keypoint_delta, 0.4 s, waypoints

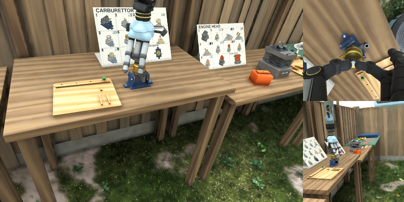R -17 380 838, -1 100 0, -22 0 -97, 6, tips 0 -16 158, 30 95 176, 0 13 160, -30 108 170. Camera 503, 5 58 82, 100 -9 0

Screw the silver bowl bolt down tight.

R500501501509500502493500498t500499500i500500500m500501500r500501499
